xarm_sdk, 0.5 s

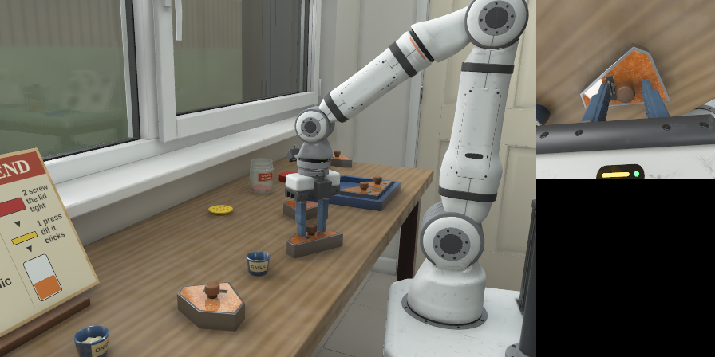R 340 -19 45, 0 0 -100, -69 -72 0, 42. Base. Camera 166 983 415, 25 -93 -25, -96 -26 1
arm.set_servo_cartesian([340.3, -19.3, 44.7, -179.8, -0.1, -43.8])
arm.set_gripper_position(323)
base.move(0.0, 0.0, 0.0)

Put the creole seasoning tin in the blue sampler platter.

arm.set_servo_cartesian([340.3, -19.3, 44.8, -179.8, -0.1, -43.8])
arm.set_gripper_position(91)
